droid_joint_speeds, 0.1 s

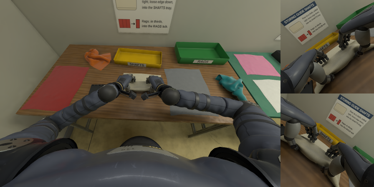R joints 50 39 -78 130 4 -75 78, 468 -33 875, 30 21 -93, 92 21 34, 43, tips 15 18 125, 21 76 126, 4 76 126, -13 76 122, -28 79 109. L joints 25 38 -50 133 6 -72 55, 469 75 876, 30 -20 -93, -92 21 -34, 55, tips 16 -13 124, 21 -82 125, 4 -82 125, -13 -83 122, -28 -86 109. Torso joints 654. Base. Head 3 58. Camera 119 4 1351, 53 3 -85, 5 -100 0

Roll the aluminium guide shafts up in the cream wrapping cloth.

[0.31, -0.04, 0.03, -0.22, 0.84, 0.01, -0.06, 0.43, 0.001, -0.024, 0.000, 0.000, 0.023, 0.000, 0.000, 0.016, 0.001, 0.000, 0.019, 0.000, -0.001, 0.017, -0.002, 0.27, -0.09, 0.10, -0.22, 0.70, -0.30, -0.11, 0.31, -0.003, 0.022, 0.000, 0.000, 0.000, 0.000, 0.000, 0.000, 0.000, 0.000, -0.015, 0.000, 0.009, -0.012, 0.000, 0.000, 0.000, 0.000, 0.00, 0.00, 0.00]
